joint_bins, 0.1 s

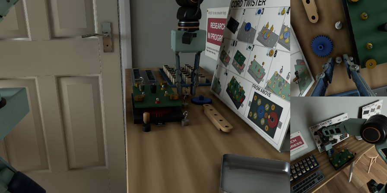R joints -17 42 1 77 0 61 108, 591 179 32, -1 1 -100, -100 0 1, 30. Torso joints 283. Base. Camera 401 -610 261, 7 95 -30, 100 -8 -2

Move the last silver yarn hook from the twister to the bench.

128 123 128 126 128 135 128 55 128 128 128 128
